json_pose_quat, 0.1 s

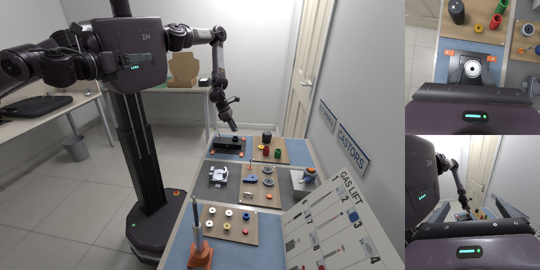R 310 -119 569, -2 100 -7, 97 4 23, 110. L 309 395 126, 37 24 -89, 55 -84 0, 40. Base. Camera 894 -436 658, -62 61 -49, 72 69 -6
{"right": {"position": [0.310, -0.119, 0.569], "rotation": [0.428, -0.447, -0.579, -0.531], "gripper": 0.110}, "left": {"position": [0.309, 0.395, 0.126], "rotation": [0.065, -0.932, -0.280, -0.220], "gripper": 0.040}, "base": [0.000, 0.000, 0.000]}

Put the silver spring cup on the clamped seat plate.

{"left": {"position": [0.269, 0.376, 0.136], "rotation": [0.082, -0.909, -0.347, -0.214], "gripper": 0.030}}
